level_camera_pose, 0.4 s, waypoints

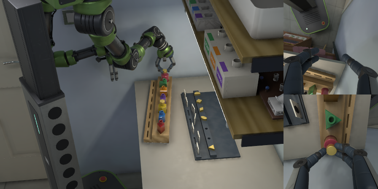R 69 1183 1862, -2 100 1, -100 -2 0, 19, tips 0 -18 145, 12 18 146, -12 17 146. L -220 1169 1813, 0 100 0, -19 0 98, 60, tips 0 39 145, 12 -38 146, -12 -38 146. Base. Camera 2108, -3 59 81, 100 5 0
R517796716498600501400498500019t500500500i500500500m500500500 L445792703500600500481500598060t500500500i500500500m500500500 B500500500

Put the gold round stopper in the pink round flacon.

R517796715498600501400498500028t500495500i500505500m500505500 L445792703500600500481499598060t500501500
